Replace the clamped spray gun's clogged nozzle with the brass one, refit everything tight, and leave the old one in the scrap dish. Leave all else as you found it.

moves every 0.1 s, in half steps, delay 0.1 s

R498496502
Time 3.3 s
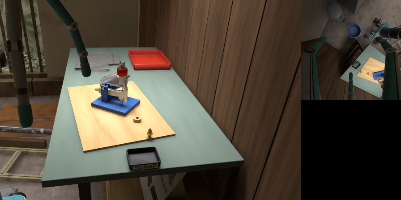C527 R461544344500600500469500595175t500404700i583548700m417548700e380486308

R497506504t500506500i495497500m505497500
R499520504t500512500i490494500m510494500
R501548506t500512500i490494500m510494500
R504580511500502500500t500511500i491495500m509495500
R506608521t500511500i490495500m510495500
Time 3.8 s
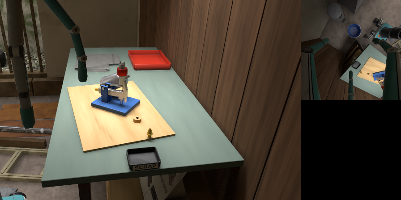C527 R461547344500600500469500595157t500415700i574542700m426542700e380487308

R508626534500502500500t500511500i490495500m510495500
R511628553t500511500i491495500m509495500
R514622573500502500500t500511500i491494500m509494500
R515602590t500511500i491494500m509494500e567622499
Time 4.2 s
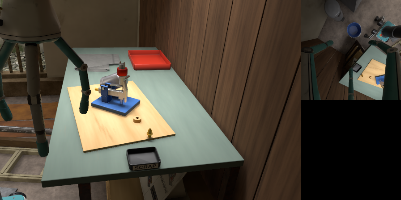C527 R462565348499600500470500595130t500429700i562536700m438536700e384494307

R514576594500504498500t500511500i490494500m510494500e576674507
R512554595t500511500i490495500m510495500e576698521
R515536604500504498500t500511500i490494500m510494500e586692545
R517520623t500511500i490494500m510494500e598650566
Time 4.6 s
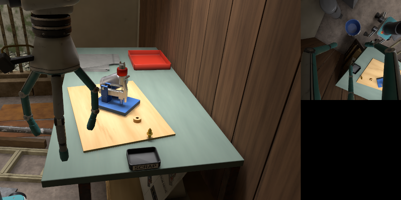C527 R464579361499600500471500596102t500444700i550529700m450529700e395518308

R518506641500502500500t500512500i490494500m510494500e607602577
R518494653498502500500t500512500i490494500m510494500e610556582
R516484655t500511500i490494500m510494500e606520581
R514478653t500506499i493496499m507496499e602498582
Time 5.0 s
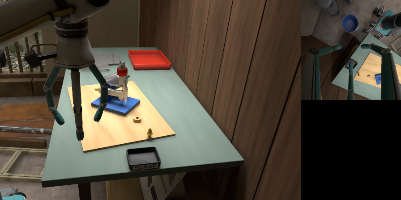C527 R467582381499600500473499596072t500459700i538522700m462522700e411538319

R513474650500502500500t500518495i477487494m523487494e595482583
R513470650t500502500i498499500m502499500e591468585
R511468648t500510499i487493498m513493498e586454588
R511466648500502498500t500491503i510506503m490506503e582444591
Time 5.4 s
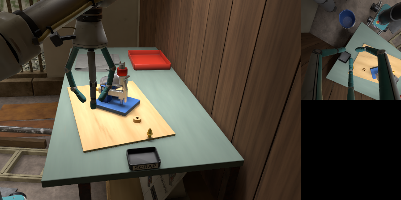C527 R470579404499600500474500596035t500474697i520511697m480511697e428537334

R511468648500504498500t500494501e574434590
R509468650e570426599
R511470648e563424604
R509470650e555426607
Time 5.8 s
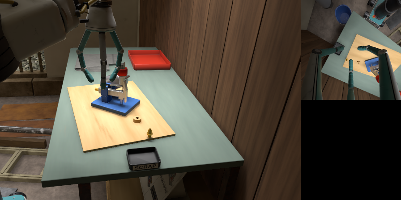C527 R472575427499600499475500597055t500466699i529517700m471517700e441528349

R509474648502502498500e548434612
R509476650502504498500
R509482650
R510486652
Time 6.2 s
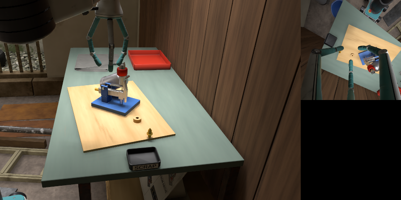C527 R474571450500600499476500597056t500466699i530517700m470517700e450517368

R508492652500502500500
R508498652
R507504647500502498500
R506512641500504498500
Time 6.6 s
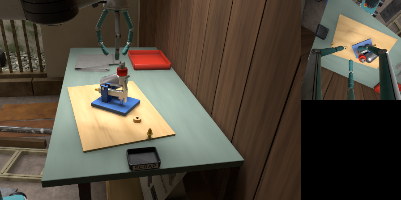C527 R476570474499600499478500597056t500466699i530517700m470517700e454514390

R504514618
R503512592
R500508559
hold
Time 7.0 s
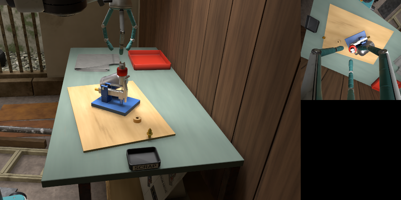C527 R477572493499600499479501598056t500466699i530517700m470517700e453514410

R498500512
hold
hold
hold
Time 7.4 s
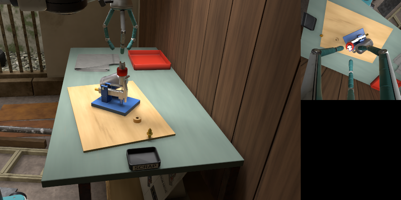C527 R478572497500600499479500598056t500466699i530517700m470517700e452514413

hold
hold
R493496503
hold
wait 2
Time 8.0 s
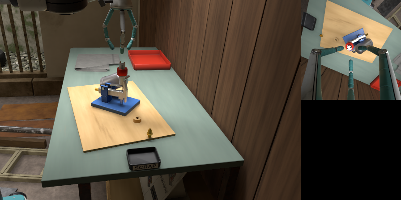C527 R477572497500600500479500598056t500466699i530517700m470517700e452514413

hold
R500508500
R502524498t500502500i498499500m502499500
R505550495t500506499i493496499m507496499
R505574495t500502500i498499500m502499500
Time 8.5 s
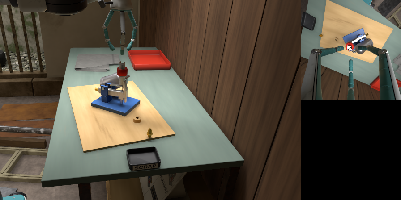C527 R478574497500600500479500598054t500467699i529517700m471517700e452514413

R503590496t500506499i492495498m508495498
R500596498t500498500i502501500m498501500
R498582500
R498562502t500497501i505503501m495503501
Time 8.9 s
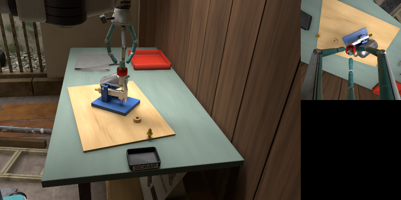C527 R478588496500600499479500598044t500470699i524514699m476514699e453521412

R498534502
hold
hold
R496500501t500503500i498499500m502499500
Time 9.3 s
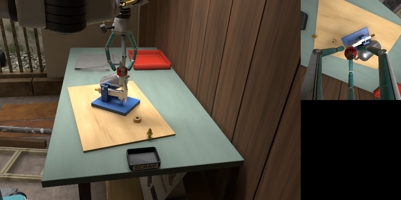C527 R478594496500600500479500598051t500468700i527516699m473516699e453525411

Rt500505500i496498500m504498500
Rt500505500
Rt500505500i496498500m504498500
Rt500501500i496498500m504498500
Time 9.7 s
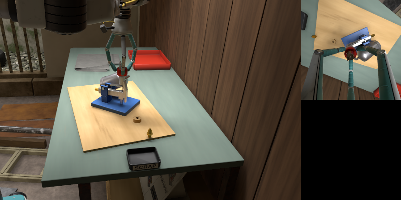C527 R478594496500600500479500598042t500473700i524514699m476514699e453525411

Rt500507498i493496498m507496498
Rt500520494i478487492m523487492
Rt500529490i468481486m533480486
Rt500521493i476486491m525485490
Rt500519494i478487492m522485491
Rt500518495i479488493m521485492
Ri480488493
hold
Rt500518495m520486492
hold
R498496502500498500500
R498496502500484500500
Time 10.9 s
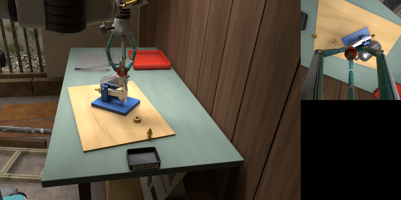C527 R478594496500600500479500598036t500476699i520512698m479513699e453525411

R498496502500468500500
R498496502500450500500
R498496502500434500500t500520494i479486492m524485491
R500496502500416498500t500522493i478482490m529485489
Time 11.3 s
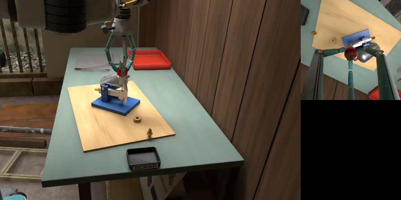C527 R478594496499600500467500594036t500475699i518514698m477511699e453525411

R499496504500398498500t500525492i478479489m534486487
R501496504500380498500t500524492i480478489m535488487
R499496504500366500500
R497496504500358500500i477481489m531485488
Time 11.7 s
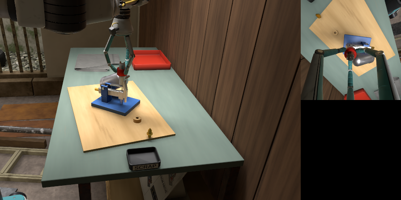C527 R478594496500600500427500568035t500476699i519513698m478512699e453525411

R496496501500356500500t500516495i480488493m518486493
R496496501500354500500t500517495i478489492m517485493
R496496501500354500500
R498496502500354500500t500520494i476486491m522484491
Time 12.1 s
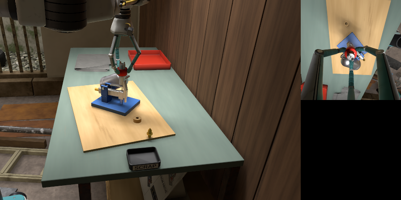C527 R478594496500600500400500499036t500475699i521511698m480513698e453524411

R497496504500354500500t500523493i473483489m526482489
R495496503500352500500t500526491i469481487m530480487
R495496503500352500500t500519495i478486492m521485492
R495496503502352500500t500521494i475484490m524483490
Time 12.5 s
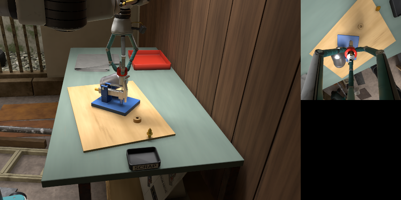C527 R479594496500600499430499429035t500476698i521512698m480513698e453523411

R496496501502354500500t500524492i471482488m527481488
R496496501502354500500t500526491i468481486m530478486
R495496503500354500500
R495496503500354500500
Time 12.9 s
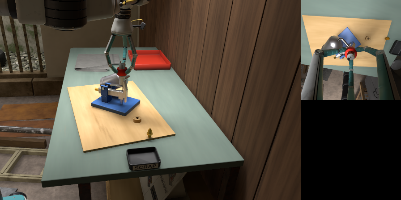C527 R479594496500600500501500400035t500476698i521512698m480513698e453523411

R495496503500354500500t500526491i468480486m531478486
R496496501500354500500
R496496501500352500500
R496496501500352500500
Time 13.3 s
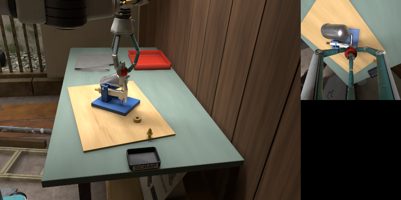C527 R479594496500600500571500430035t500476698i520512698m479513699e453522411

R496496501500352500500
R496496501500354500500t500523493i472482488m528479487
R496496501500360500500t500515496i481488493m519486493
R496496501500394500500t500505499i494496498m507495498
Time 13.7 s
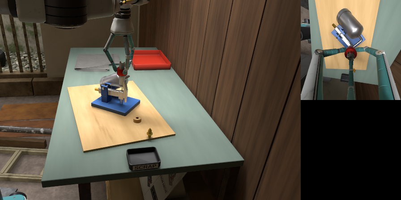C527 R479594496500600500600500501035t500476698i520512698m479513699e453522411

R496496501500434500500t500499500i501500500m500501500
Rm500501500
Rt500499500i502500500m500501500
Rt500498500i502500500m499501500
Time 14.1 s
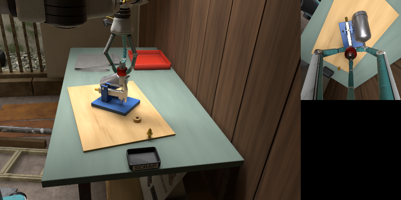C527 R478594496500600500589500545039t500474699i521514699m477514699e453521411

R498498502500498500500t500496500i503501500m498502500
hold
Ri503502500m498501500
R498498502500508500500t500499500m498500500
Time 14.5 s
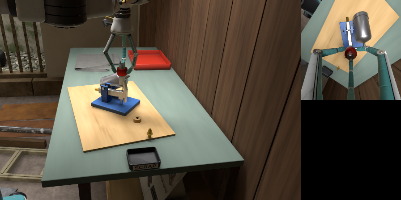C527 R478594496500600500588500547045t500471699i524514699m475516699e453521411

R498498502500546500500t500499501i502501501
R498498502500590500500t500498501
R496498499500626500500
R496498499500644500500i501500500
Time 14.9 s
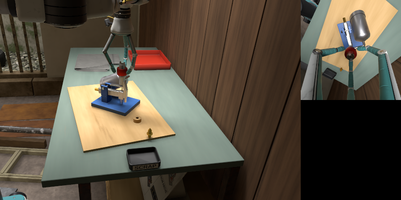C527 R478594496500600500595500530050t500469699i527516699m473516699e453522411

R496498499500652500500
R498498502500654500500
R498498502500656500500
R498498502500656500500
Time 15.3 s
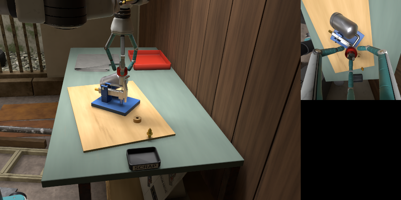C527 R478594496500600500589500454050t500468700i528516700m473516699e453522411

R496498501500656500500
R496498501498654500500
R496498501498654500500
R498496502500654500500
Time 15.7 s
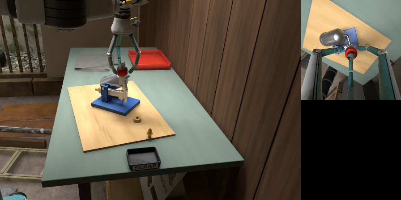C527 R478594496500600500526500403051t500468700i528516700m473516699e453522411

R498496502500656500500
R498496500500656500500
R498498502500656500500
R498498502500654500500
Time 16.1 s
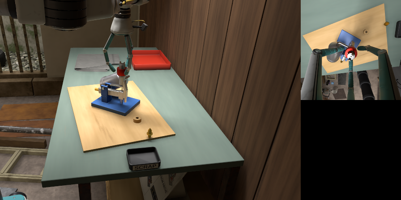C527 R478594496500600500446500416051t500468700i528516700m473516699e453523411

R498498502500654500500
R496498501500654500500
R496498501498656500500
R496498501498656500500
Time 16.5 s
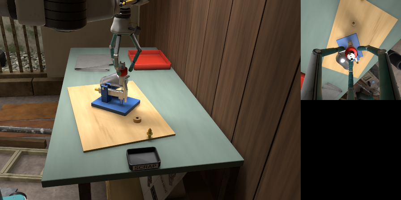C527 R478594496500600500402500483051t500468700i528516700m473516699e453524411

R498498502500656500500
R498498502500654500500
R498498502500654500500
R496498501500648500500t500503500i498499500m502499500
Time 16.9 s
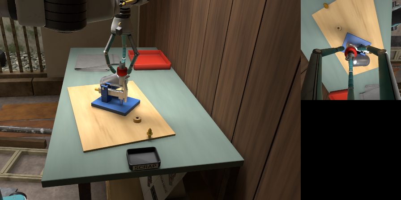C527 R478594496500600500421500561051t500468700i528516700m473516699e453524411

R496498501500612500500t500505500i496498500m504498500
R496498501500568500500t500505500i496498500
R498498500t500505500i496498500m504498500
R498498502500510500500t500502500i499499500m501499500
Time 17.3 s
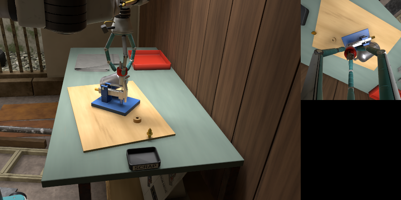C527 R478594496500600500474500597043t500472700i524514699m476514699e453525411

R498498502t500510497i488493497m512493497
R496498501500490500500t500521493i475486491m524485491
R496498501500452500500t500519494i477487492m522487492
R496496501500408500500t500516495i481488493m520489493
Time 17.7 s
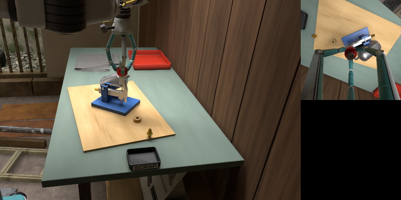C527 R479594496500600500478500598036t500475699i521513699m479512699e453525411

R496496501500374500500t500514496i484488494m519490494
R497496504500356500500i485488494m518491494
R495496503500350500500t500513496i486489494m517491494
R496496501500346500500
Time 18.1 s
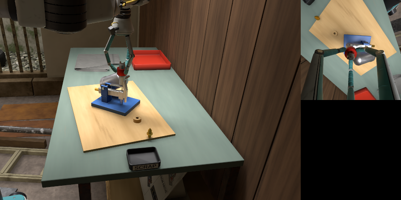C527 R478594496499600500430500571036t500475699i520513699m479512699e453524411

R496496501500346498500
R496496501500346498500t500517495i481487493m519490493
R498496502500346498500t500521493i476484490m525486490
R498496502500346500500t500524492i472482488m529484488
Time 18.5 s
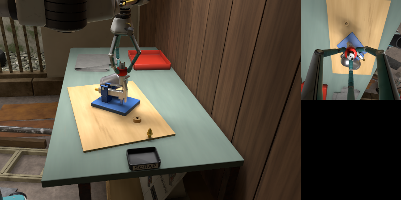C527 R478594496500600500400500497036t500475699i521512699m479512699e453524411

R498496502500344500500t500525492i470481487m530483487
R496496501500344500500t500525492i469480487m530482487
R496496501500346500500
R496496501500346500500i470480487
